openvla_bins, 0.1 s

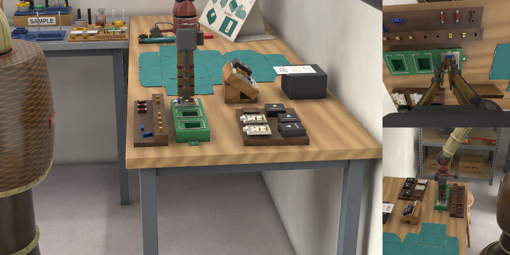R -14 -100 1733, 1 93 36, -8 -36 93, 8. Base. Camera 603, -1 -93 -36

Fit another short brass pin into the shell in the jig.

128 128 128 129 128 128 0 128 128 128
